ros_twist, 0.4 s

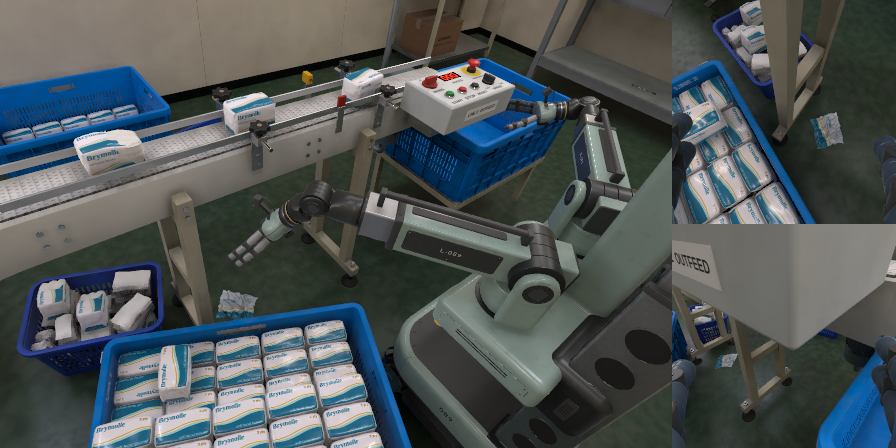R 482 -388 760, 70 66 -28, 69 -72 2, 126, tips 0 -75 146, 12 74 147, -12 74 147. L 542 548 635, 52 37 -77, 52 -85 -5, 126, tips 0 75 145, 12 -74 146, -12 -74 146. Camera -90 885 1389, 52 -51 -69, -62 -78 11

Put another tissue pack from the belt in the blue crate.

right_twist: {linear: {x: 0.000, y: 0.000, z: 0.000}, angular: {x: 0.00, y: 0.00, z: 0.00}}
right_gripper: {position: 0.126}
right_thumb: {thumb_x: 0.000, thumb_y: 0.000, thumb_z: 0.000}
right_index: {index_x: 0.000, index_y: 0.000, index_z: 0.000}
right_middle: {middle_x: 0.000, middle_y: 0.000, middle_z: 0.000}
left_twist: {linear: {x: 0.093, y: -0.135, z: 0.173}, angular: {x: -0.04, y: 0.02, z: -0.51}}
left_gripper: {position: 0.126}
left_thumb: {thumb_x: 0.000, thumb_y: 0.000, thumb_z: 0.000}
left_index: {index_x: 0.000, index_y: 0.000, index_z: 0.000}
left_middle: {middle_x: 0.000, middle_y: 0.000, middle_z: 0.000}
